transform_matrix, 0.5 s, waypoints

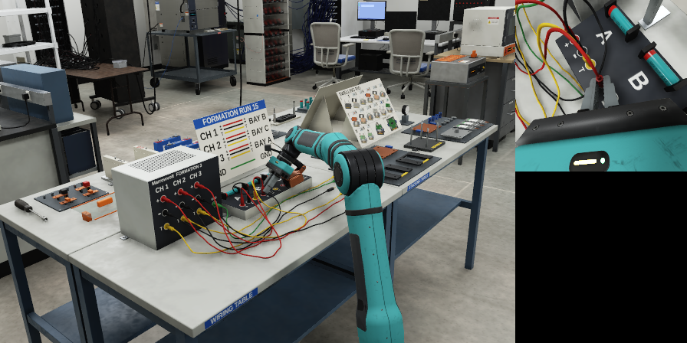R 693 -388 62, 33 57 -75, 87 -49 0, 11. Camera -305 1071 795, 54 -77 -35, -83 -56 -5
matrix: 0.368 0.871 0.326 0.693 0.654 -0.491 0.575 -0.388 0.661 0.002 -0.751 0.062; gripper: 0.011

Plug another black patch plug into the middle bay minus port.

matrix: 0.369 0.871 0.325 0.692 0.654 -0.491 0.575 -0.388 0.661 0.000 -0.750 0.063; gripper: 0.026
